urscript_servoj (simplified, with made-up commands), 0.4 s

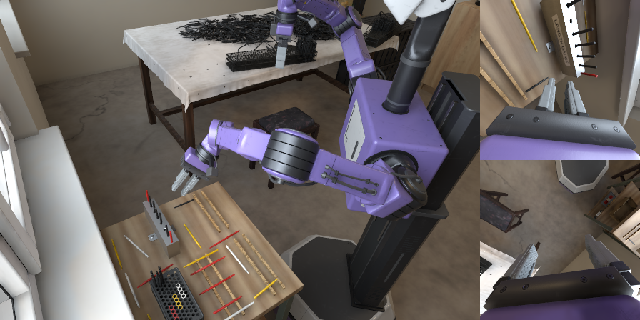R joints 154 64 65 111 5 -144 105, 368 -282 335, 0 0 -100, 0 100 0, 94. L joints 121 19 48 96 -79 -82 23, 609 156 88, 52 36 -77, 80 10 59, 22. Torso joints 601. Camera 358 795 789, 9 -75 -65, -99 -16 4
right: servoj([2.6897, 1.1150, 1.1262, 1.9443, 0.0801, -2.5186, 1.8412])
right: rq_move(0)
left: servoj([2.1062, 0.3307, 0.8443, 1.6759, -1.3834, -1.4309, 0.4071])
left: rq_move(195)
set_torso([0.601])

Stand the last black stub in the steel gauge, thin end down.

left: servoj([2.0022, 0.3509, 0.9648, 1.5918, -1.2251, -1.5115, -0.4838])
